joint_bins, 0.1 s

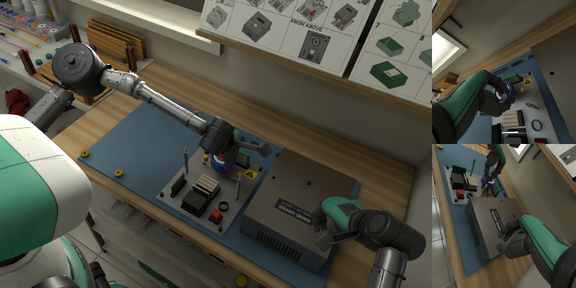R joints 110 61 -84 83 115 -74 -39, 577 -271 169, 0 -1 -100, 49 87 0, 11, tips 15 34 125, 24 60 126, 6 60 125, -10 40 66, -21 39 59. L joints 129 15 -110 91 82 -89 108, 563 24 140, 0 0 -100, -82 -57 0, 14, tips 15 -31 124, 24 -61 125, 7 -61 125, -10 -42 56, -22 -42 51. Torso joints 185. Base. Camera 174 -356 811, 44 50 -75, 78 -63 4

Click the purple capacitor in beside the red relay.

128 128 128 128 128 128 128 30 128 128 128 128 128 128 128 128 128 128 128 128 128 128 128 125 120 129 128 131 120 147 1 128 128 128 128 128 128 128 128 128 128 128 128 128 128 128 128 128 128 128
